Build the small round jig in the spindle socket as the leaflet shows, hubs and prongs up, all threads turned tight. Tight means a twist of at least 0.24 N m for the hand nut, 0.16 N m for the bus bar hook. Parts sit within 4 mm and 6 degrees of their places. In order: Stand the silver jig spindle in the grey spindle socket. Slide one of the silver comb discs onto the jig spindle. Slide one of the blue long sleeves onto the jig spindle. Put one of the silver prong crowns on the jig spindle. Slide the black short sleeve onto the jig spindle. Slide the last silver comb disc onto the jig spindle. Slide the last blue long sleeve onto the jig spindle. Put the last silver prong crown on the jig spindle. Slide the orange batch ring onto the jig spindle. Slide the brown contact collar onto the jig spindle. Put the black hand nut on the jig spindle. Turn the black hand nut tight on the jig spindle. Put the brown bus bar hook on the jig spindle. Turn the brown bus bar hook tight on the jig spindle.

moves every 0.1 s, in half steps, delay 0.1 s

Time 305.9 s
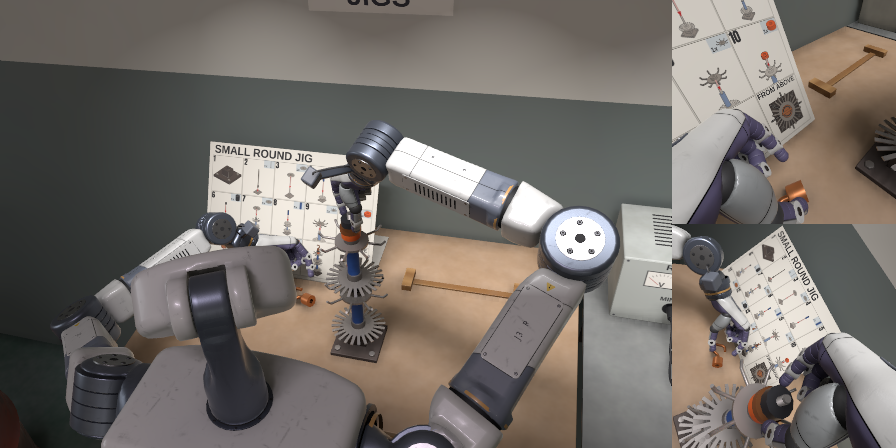C539 R490684482501600499445501584023t515521624i515574625m506544574r490541564l478540558e568653414 L459751514542582462432500426025t515481624i515425625m506456574r490459566l479461560e364722457

R501502502500396500500r500499501
R500500500500392500500
R500502500500388500500l500499501e445542562
R500502500500384500500
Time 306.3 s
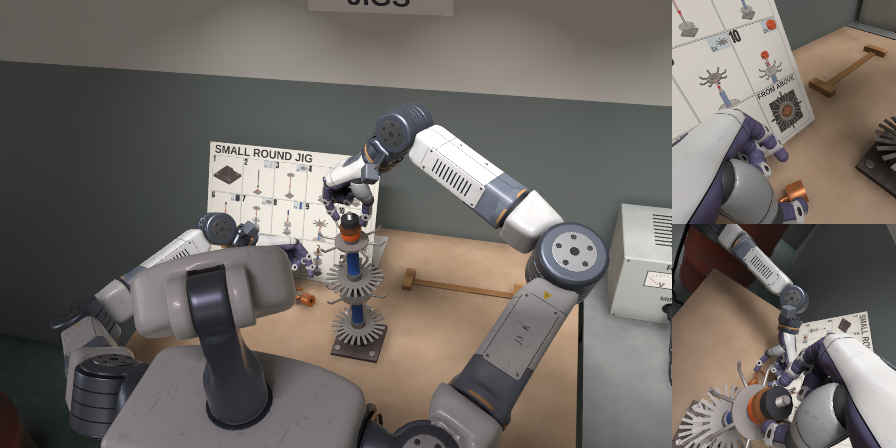C539 R490684482501600500403501523023t515520624i515574625m506544574r490540566l479540559e562665424 L459751514542582462432500426025t515481624i515425625m506456574r490459566l479461560e364722457

R497500499500400500500
R497500499500426500500e433500541
R500500500500456500500
hold
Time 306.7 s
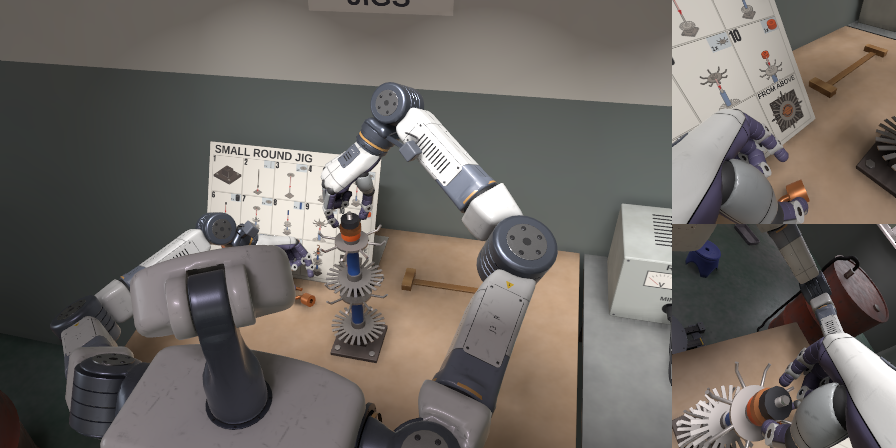C539 R490684482500600500409500460023t515520624i515574625m506544574r490540566l479539560e549666433 L459751514542582462432500426025t515481624i515425625m506456574r490459566l479461560e364722457

hold
hold
hold
R497500499t501505500i500495500
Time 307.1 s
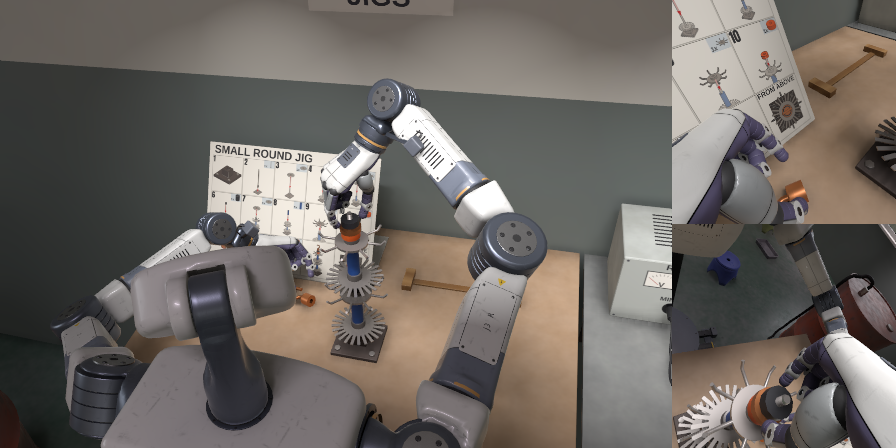C539 R490684482500600500410500456023t515520624i515574625m506544574r490540566l479539560e549666433 L459751514542582462432500427025t515481624i515425625m506456574r490459566l479461560e364722457

hold
R500500500500502500500t500505500i499495500
R500500500500510500500t500504500i500495500
R500500500500550500500t500501500i500498500
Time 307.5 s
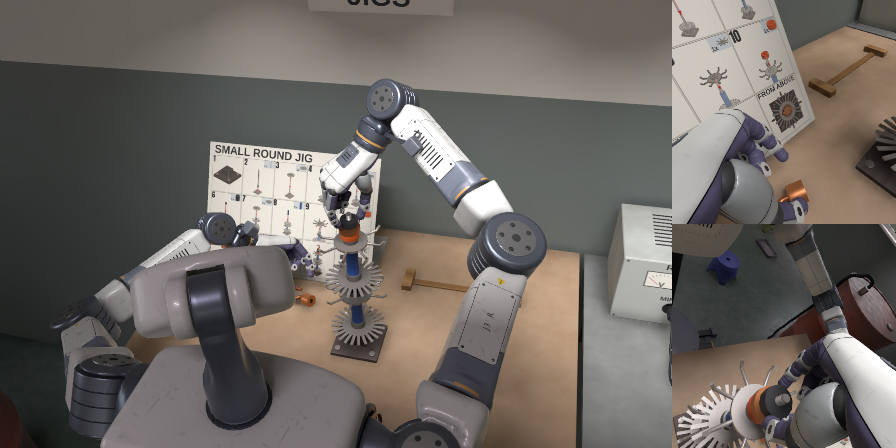C539 R490684482500600500409500458017t515525624i515569626m506544574r490540566l479539560e550666433 L459751514542582462432500426025t515481624i515425625m506456574r490459566l479461560e364722457

R500500500500592500500t501505499i501494499m500500499r500500499l500500499e578490451
R504500498500612500500t502511497i501490497m500500497r500500497l501500497
R504500498500616500500t502514496i501488496
R499500498503614501500t502513497m500500497r500500497l501501497e552448436
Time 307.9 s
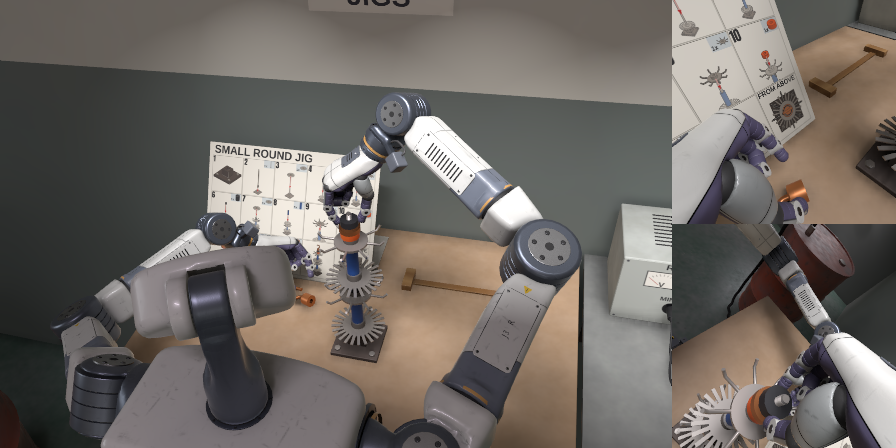C539 R490685482501600500402501520015t514525624i515568625m507544572r490540564l479539558e565663422 L459751514542582462432500427025t515481624i515425625m506456574r490459566l479461560e364722457

R497498499503612501500t502514497i502487497m500500497r500500497l501501497
R499498498503606501500m500500497
R500498500503602501500m500500497r500500497l500500498e483424468
R500498500500604500500
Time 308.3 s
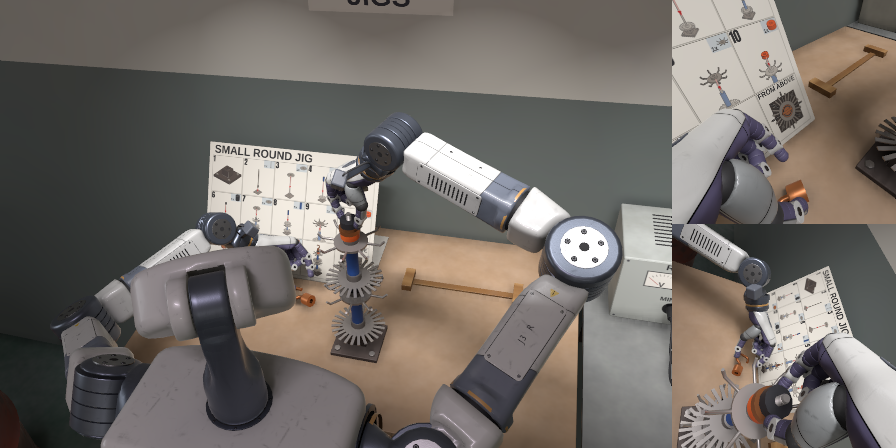C539 R490685482501600500446501584015t514526624i516568625m507544569r491540561l480540555e567648412 L459751514542582462432500426025t515481624i515425625m506456574r490459566l479461560e364722457

R498498501500610500500m500500497r500501497l500500498
R498498501502614499500e420424504
R498498501502616499500t503513497m500500497l500501498
R498498501500618500500r499501499e392444522
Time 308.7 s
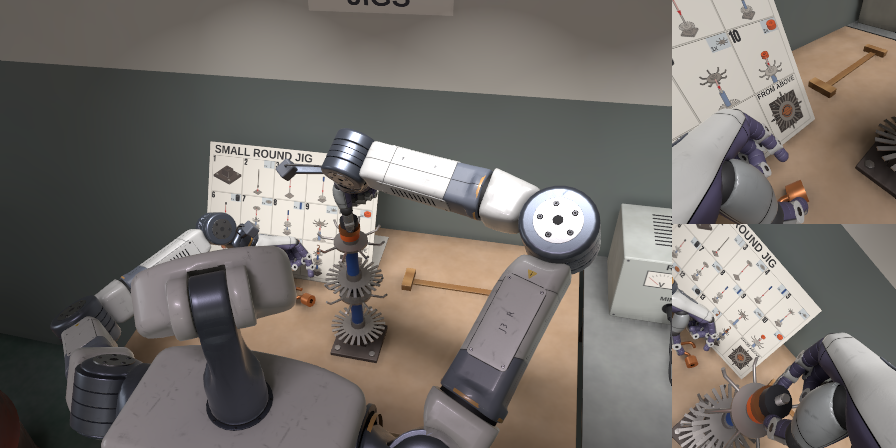C539 R490685482500600500522500598015t514526624i516568625m507544565r491541558l479540553e552633412 L459751514542582462432500427025t515481624i515425625m506456574r490459566l479461560e364722457

R500498500500618500500
R500498500499618498500m500501499r499501499l500501499
R500498500499620498500e388496538
R498498501499606498500
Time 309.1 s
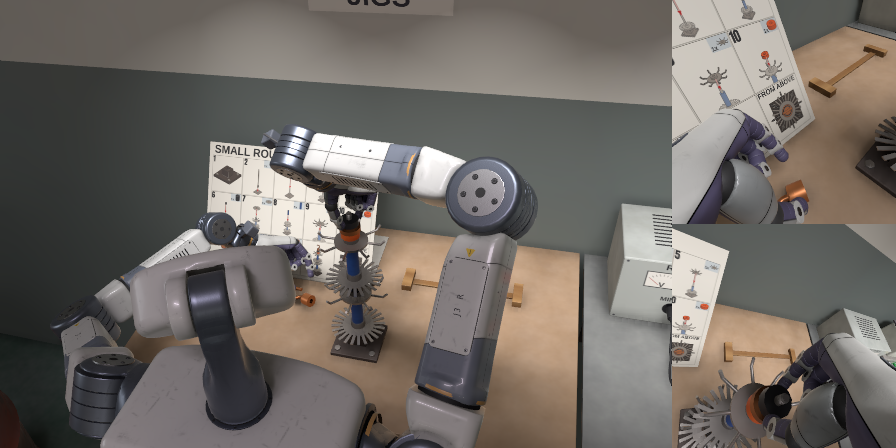C539 R490685482500600500588500547015t515526624i516568626m507544563r490542557l478541551e530629419 L459751514542582462432500426025t515481624i515425625m506456574r490459566l479461560e364722457

R497498499499582498500r500501499e447532540
R499498498500552500500e479538536
R502498499500524500500
hold
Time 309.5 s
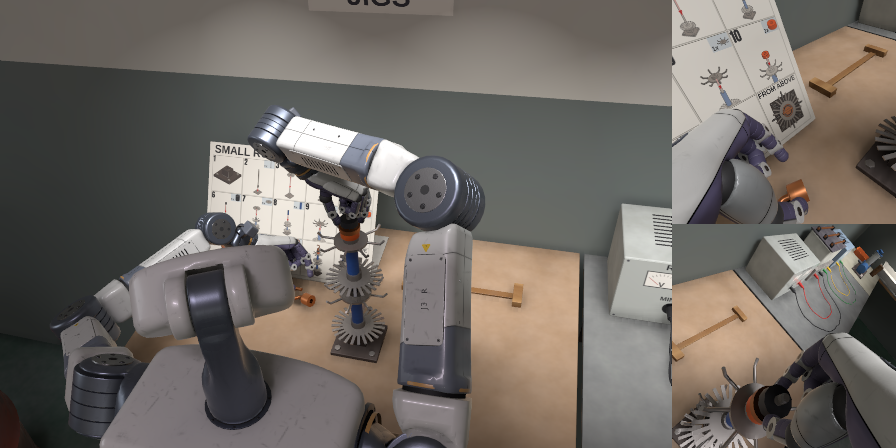C539 R490685483500600500600500498015t515526624i516568626m507545563r490543556l478541551e523634425 L459751514542582462432500426025t515481624i515425625m506456574r490459566l479461560e364722457

hold
hold
hold
hold
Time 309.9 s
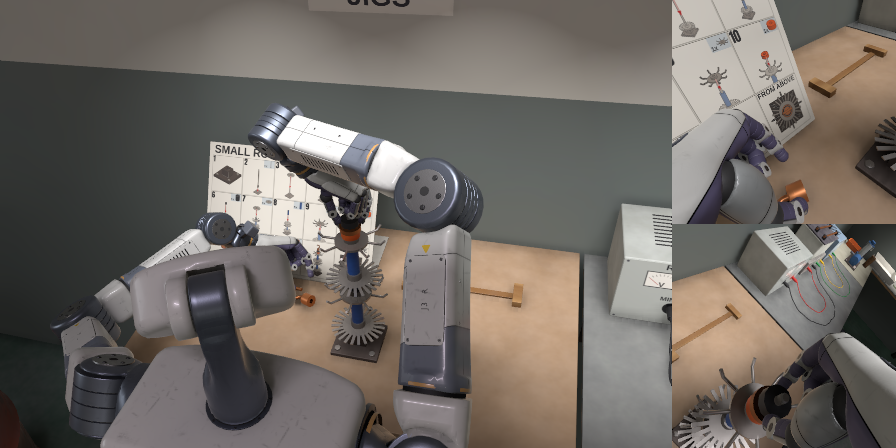C539 R490685482501600500600499497015t515526624i516568626m507545563r490543556l478541551e523634425 L459751514542582462432500426025t515481624i515425625m506456574r490459566l479461560e364722457

hold
hold
R500496500
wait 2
Rt502511497i501489497
R501496497500492500500t501504499i500496499
R499496498500452500500t500499500i500501500e524472473
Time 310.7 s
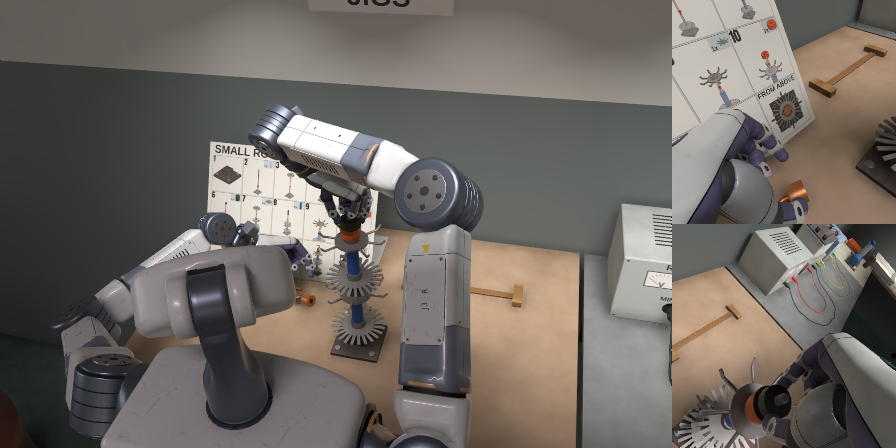C539 R490684482501600500600499499016t516526624i516568626m507545563r490543556l478541551e523634425 L459751514542582462432500426025t515481624i515425625m506456574r490459566l479461560e364722457

R500496500500410500500t500497500i501503500e553462455
R501498497500388500500t499495500i501505500
R501502497498382501500
R500502500498380501500m500500501r500500501
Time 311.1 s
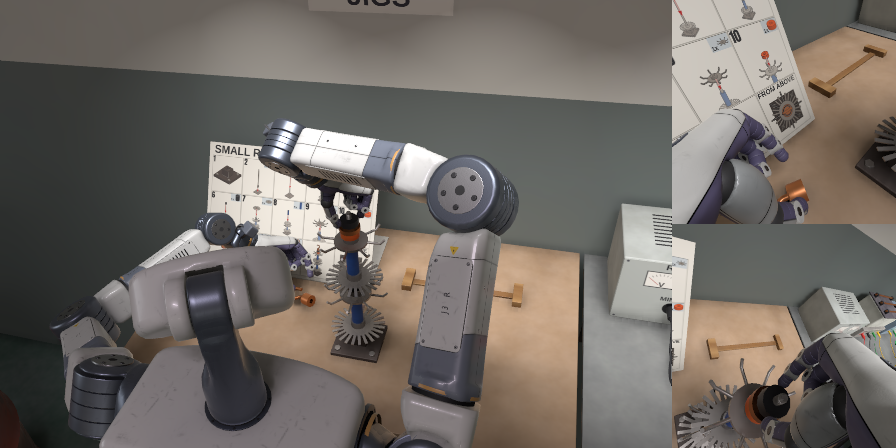C539 R490684482501600500574500567022t516521624i516573626m507545563r490543556l478541551e539630417 L459751513542582462432501426025t515481624i515425625m506456574r490459566l479461560e364722457

R501502502501382502500i499500500m500499505r500497503l501498503
R500502500501382502500m500500506r500498506l500498505e608556476
R499500498500384500500m500500506r500499504l500499504
R499500498498386501500m500500506r500500503l500500502
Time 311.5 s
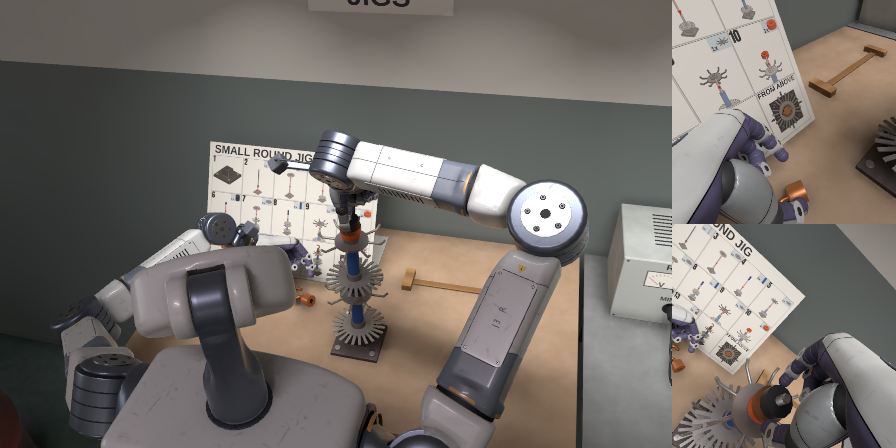C539 R490684482501600500498500600023t515520624i515573626m507544569r490540561l478539555e561641412 L459751514542582462432501426025t515481624i515425625m506456574r490459566l479461560e364722457

R501502502498392501500r500500502l501500502e557574501
R502504504499396503500m500499503r500500502e536564508
R501502502499400503500r500500502
R500500500498400501500r500500502l500500502
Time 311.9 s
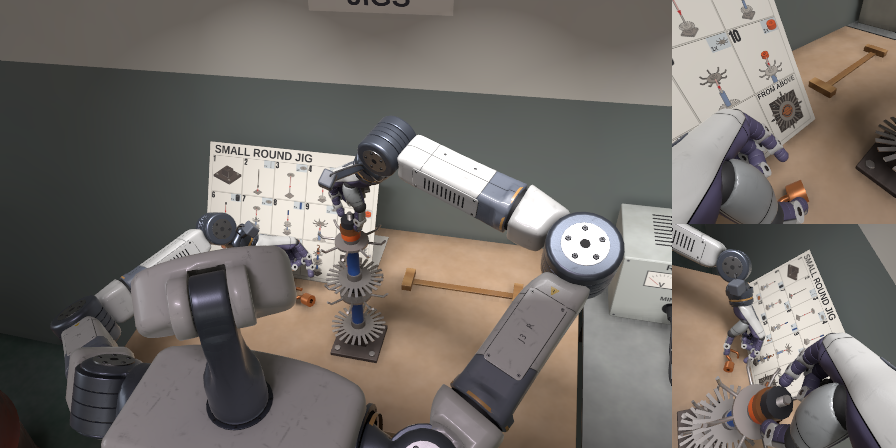C539 R490684482500600500430500571023t515520624i515573626m507543574r490540563l479539557e569655414 L459751514542582462432500426025t515481624i515425625m506456574r490459566l479461560e364722457

R500502500500394500500r500500502e476560552
R499502503500388500500r500500502l500500502
R499502503500384500500r500500502e430532565
R498502501500392500500
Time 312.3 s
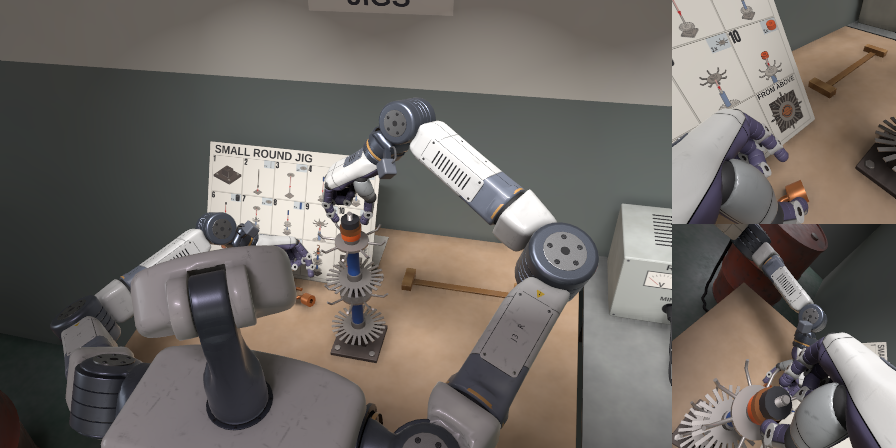C539 R490684482500600500400500499023t515520624i515573626m507543574r490540566l478539559e560665426 L459751514542582462432500426025t515481624i515425625m506456574r490459566l479461560e364722457

R497500499500416500500
R499500498499444498500
R499500498499472498500
R500500500
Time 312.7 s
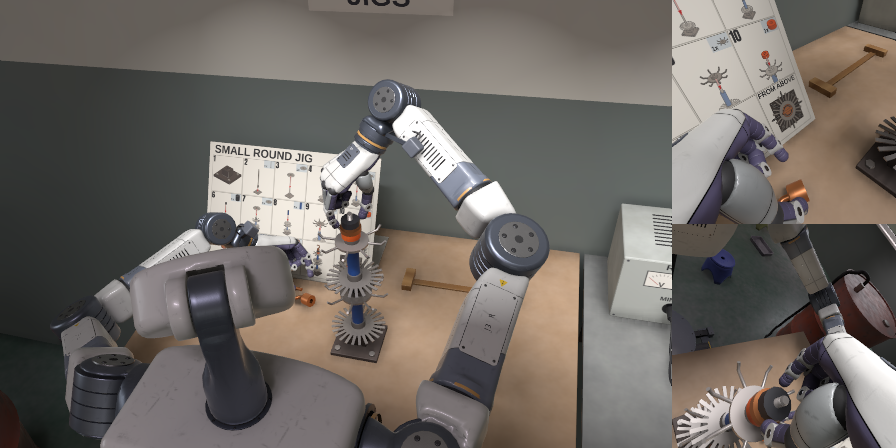C539 R490684482500600500410500456023t515520624i515573626m507543574r490540566l478539559e549667433 L459751514542582462432500426025t515481624i515425625m506456574r490459566l479461560e364722457

hold
hold
hold
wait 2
R500502500
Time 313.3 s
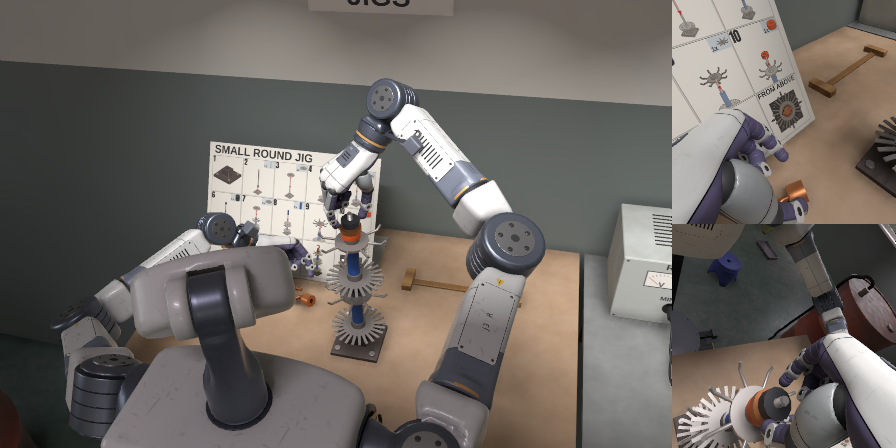C539 R490684482500600500410500456023t515520624i515573626m507543574r490540566l478539559e549667433 L459751514542582462432500426025t515481624i515425625m506456574r490459566l479461560e364722457

hold
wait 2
R500500500500502500500t500505500i500494500
hold
R500500500500502500500i500494500
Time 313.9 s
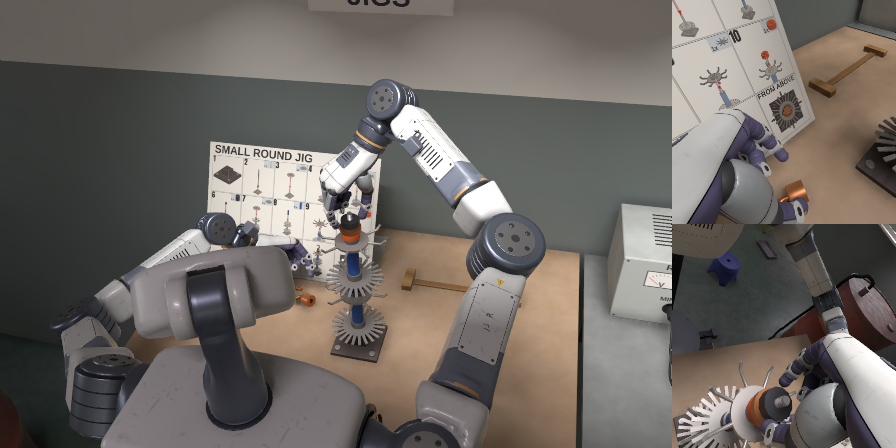C539 R490685482500600500410500457019t515522624i515570626m507543574r490540566l478539559e549667433 L459751514542582462432500426025t515481624i515425625m506456574r490459566l479461560e364722457

R500500500500510500500t499500500i500498500e511494494
R501500502500548500500t500505499i501494498r500500499e547492473
R502502499500590500500t501510498i501489497m500500497r500500497l501500497
R504500498500614500500t502513497i501488497
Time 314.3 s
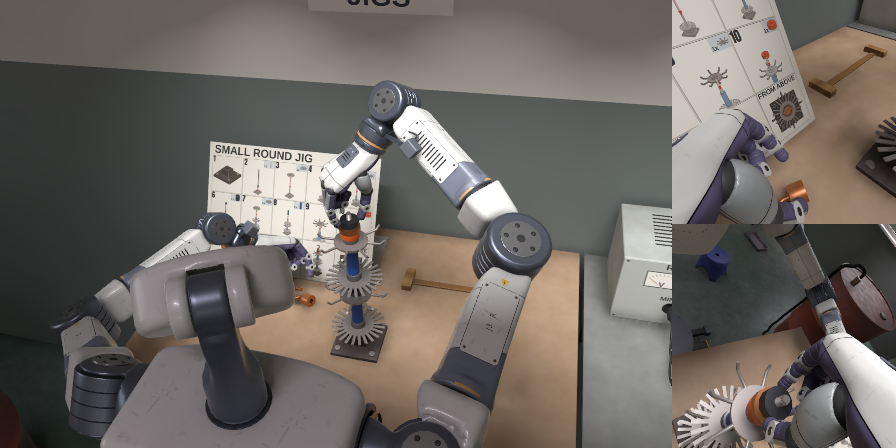C539 R490685483501600499402500479016t514524624i516567625m507543574r490540566l478539559e558666428 L459751514542582462432500426025t515481624i515425625m506456574r490459566l479461560e364722457

R504498498501618502500t503513497m500500497r500500497e574462431
R499498498501614502500t503513497i501489497m500500497r500500497l501500498
R497498499501610502500m500500497l501500498
R497498499502608499500m500500497r500500497l500500498
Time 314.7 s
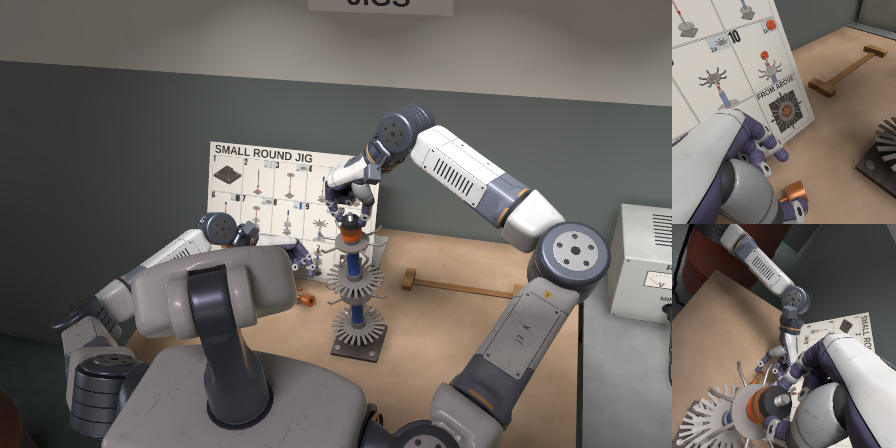C539 R490685482500600499418501558015t514525624i515566625m507543569r490540562l479539556e569656415 L459751514542582462432500426025t515481624i515425625m506456574r490459566l479461560e364722457

R500498500502604499500m500500497r500500497l500500498e484420466
R500498500502606499500
R498498501500608500500m500500497r500501497l500501498
R497498499500612500500e420424504
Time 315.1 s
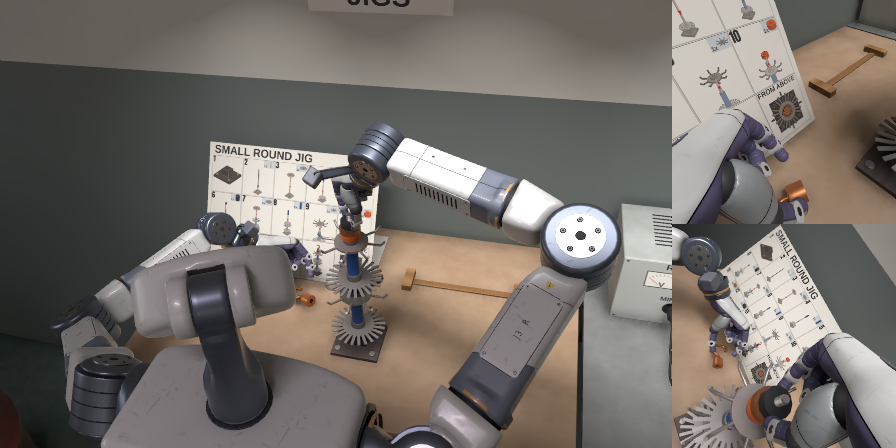C539 R490685482500600499482501598015t514525624i515566625m507543566r490540559l479540553e562640411 L459751514542582462432500426025t515481624i515425625m506456574r490459566l479461560e364722457

R498498501502616499500
R500498500501620497500m500501498r499501499l500501499e389442521
R500498500499618498500
R500498500499620498500e383476531
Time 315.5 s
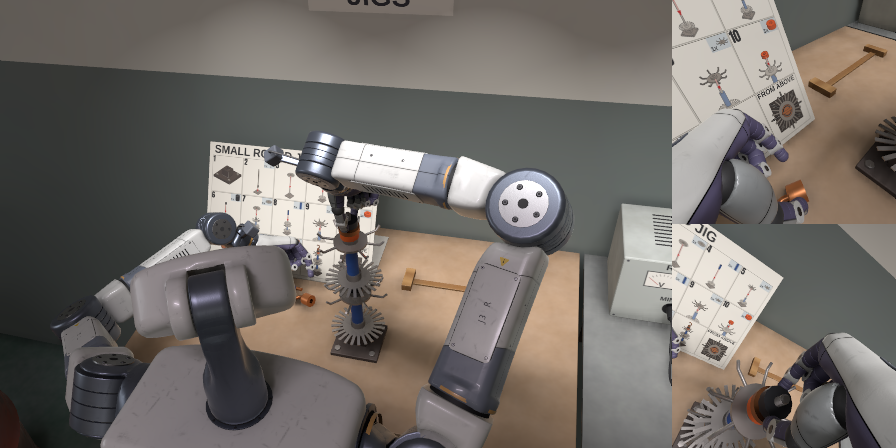C539 R490685482499600500561501580015t514525624i515566625m507544563r490541557l478541552e541629415 L459751514542582462432500427025t515481624i515425625m506456574r490459566l479461560e364722457

R500498500499618498500t503513497m500501500r500501499l500501499
R497498499499606498500
R497498499499582498500e446534543
R499498498497552499500e476536536
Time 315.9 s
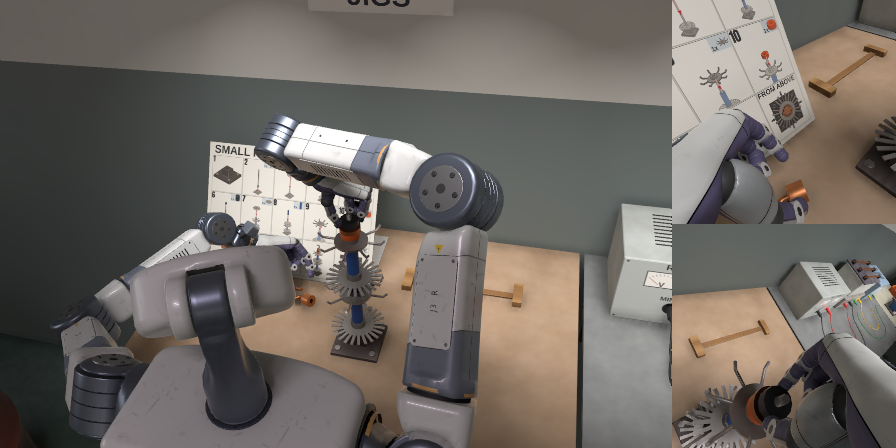C539 R490685482500600501599500513016t515525624i515566625m507545563r490542556l478542551e524631423 L459751514542582462432500427025t515481624i515425625m506456574r490459566l479461560e364722457

R502498499497524499500
hold
R499498498500500500500
hold
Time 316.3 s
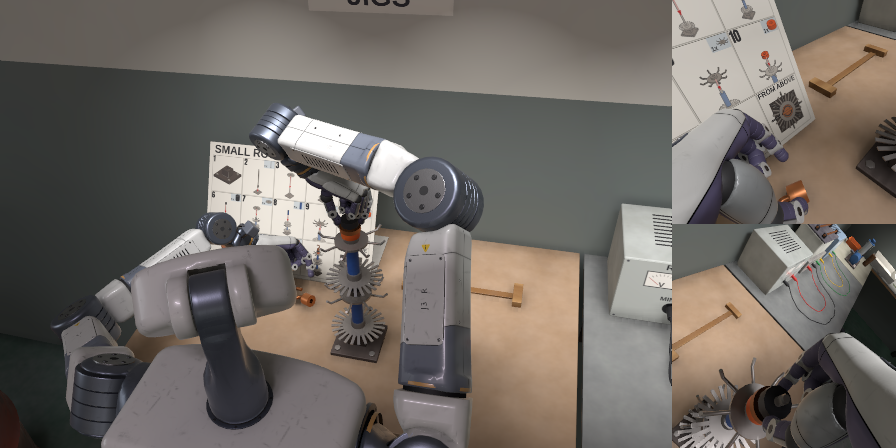C539 R490685482500600500600500496016t515525624i515566625m507545563r490542556l478542551e523634425 L459751514542582462432500427025t515481624i515425625m506456574r490459566l479461560e364722457

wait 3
R499496498
hold
hold
Rt502511498i501491498r500501500
R500496500500492500500t501504499i501497499
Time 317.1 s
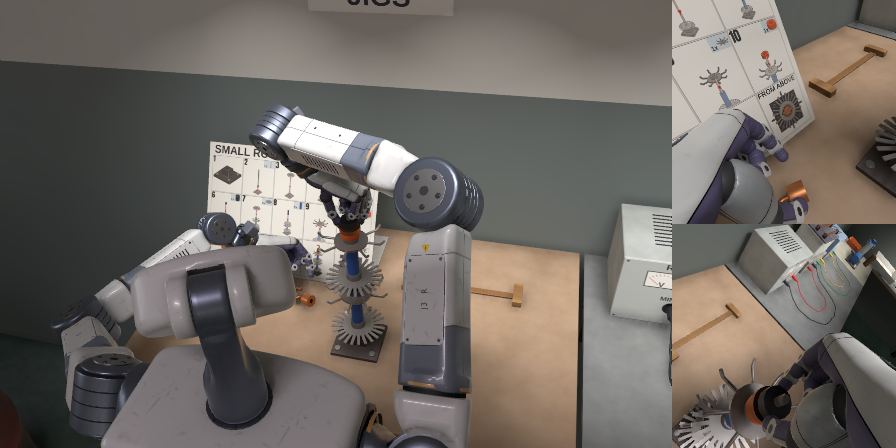C539 R490685482500600500600500497016t515525624i515566625m507545563r490542556l478542551e523634425 L459751514542582462432500426025t515481624i515425625m506456574r490459566l479461560e364722457

R500496500500452500500t500499500i500501500r500499500e524474473
R500498500500408500500t500497500i500503500r500499500e554460453
R501498497500386500500t499496500i500503500
R501500497501382502500
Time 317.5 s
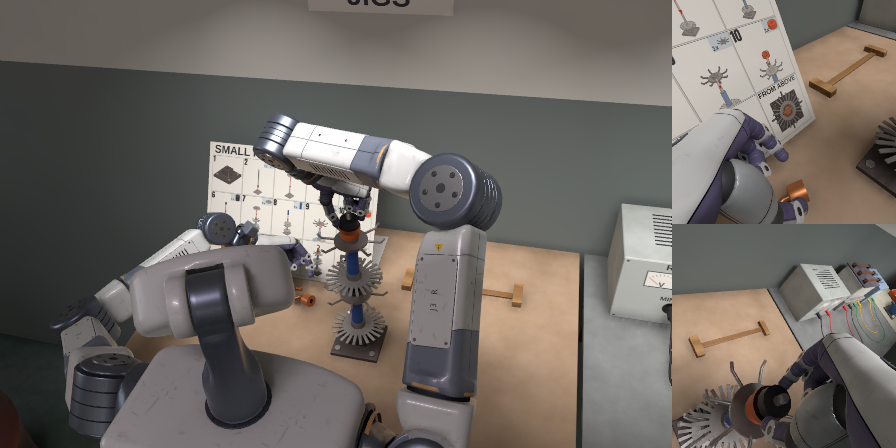C539 R490684482500600500587500549021t516522624i515570625m507545563r490542556l478542551e533628418 L459751514542582462432501426025t515481624i515425625m506456574r490459566l479461560e364722457

R500502500501382502500i500501500
R501502502500384500500i500501500m500500501r500500501l500500501
R500500500500382500500i500502500m500499505r500499504l500498504
R499500498500384500500m500500506r500499503l501497504e595566483
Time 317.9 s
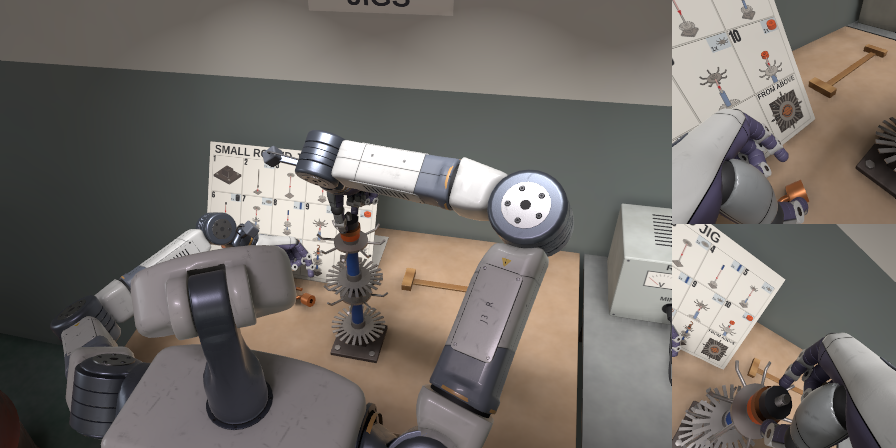C539 R490684482500600500520500598023t515520624i515572625m507545565r490542557l478542552e556637413 L459751514542582462432500426025t515481624i515425625m506456574r490459566l479461560e364722457

R502502499500386500500m499500506r500499506l501499503
R501502502498392501500m499500506r500499505l501498503e557572501
R502502504498398501500m500499505e535564511
R499500503499400503500r500500502l501499503
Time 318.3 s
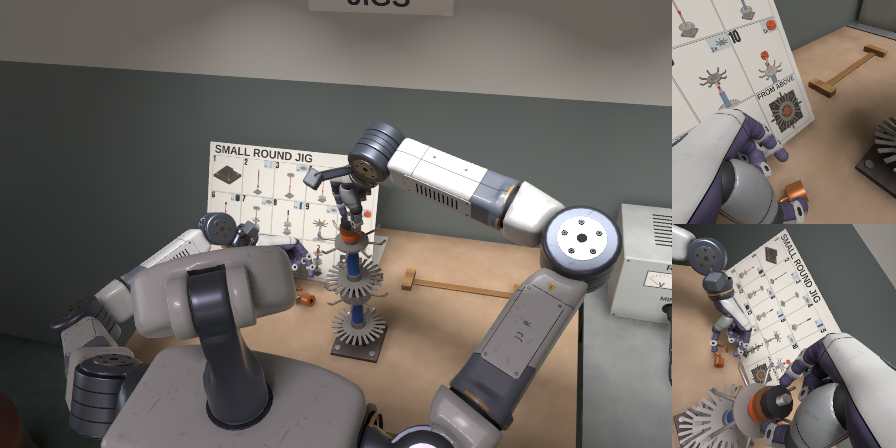C539 R490684482501600500444501583023t515520624i515573625m506544572r490540563l479539556e568651413 L459751514542582462432500426025t515481624i515425625m506456574r490459566l479461560e364722457

R498500501501398502500r500500502
R501502502500394500500r500500502e477558549
R501504502499388498500l500500501
R498502501500384500500l500500501
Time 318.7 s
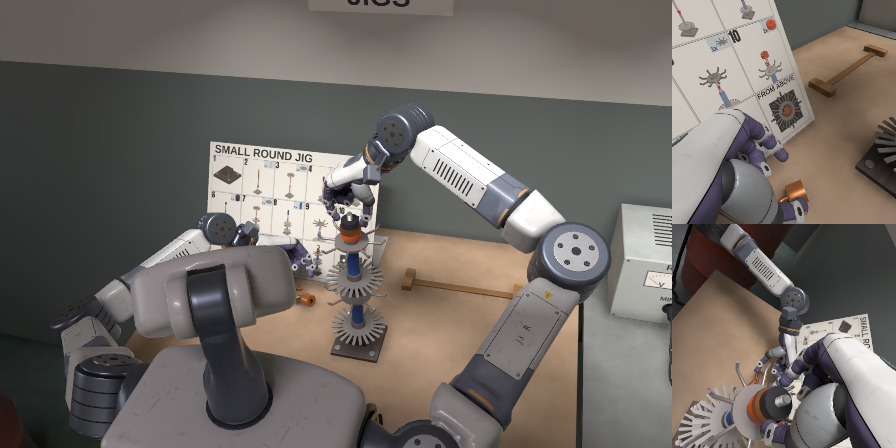C539 R490684482500600500402500521023t515520624i515573625m507544574r490540566l479539558e564663422 L459751514542582462432500426025t515481624i515425625m506456574r490459566l479461560e364722457

R497502499500390500500e421520561
R497500499500414500500
R499500498500444500500
R500500500499474498500
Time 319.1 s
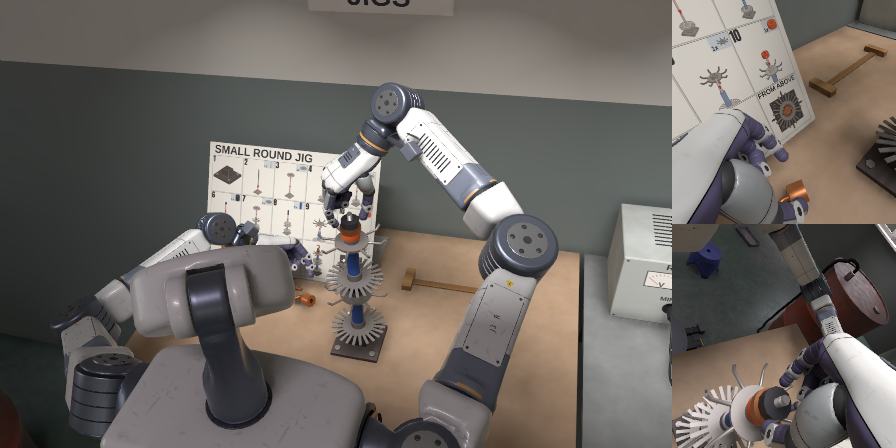C539 R490684482499600500409499460023t515520624i515573625m507544574r490540566l479539559e551666432 L459751514542582462432500426025t515481624i515425625m506456574r490459566l479461560e364722457

R502500499499492498500
hold
R500500500
Rt500503500i500497500
R498502501t500505500i500495500
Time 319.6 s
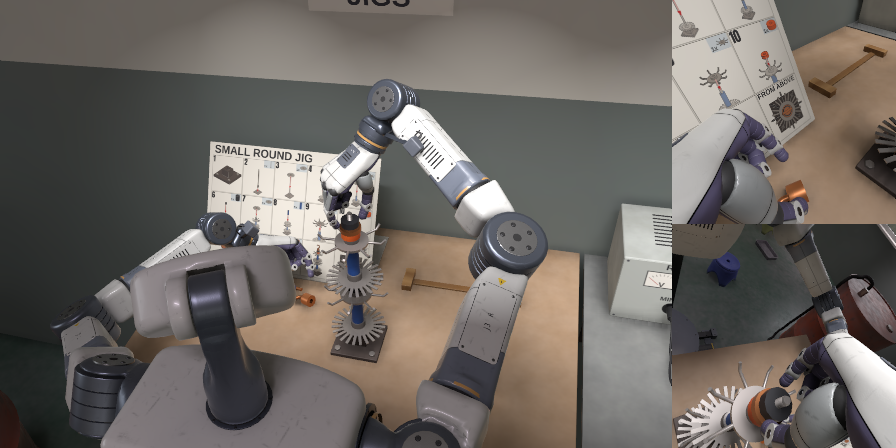C539 R490684482500600500410500456022t515521624i515573625m507544574r490540566l479539559e549666433 L459751514542582462432500426025t515481624i515425625m506456574r490459566l479461560e364722457

R499504503502502499500
Rt500504500i500495500
R500500500500504500500t500501500i500497500
R500500500500540500500t501506499i501493499m500500499r500500499l500501499
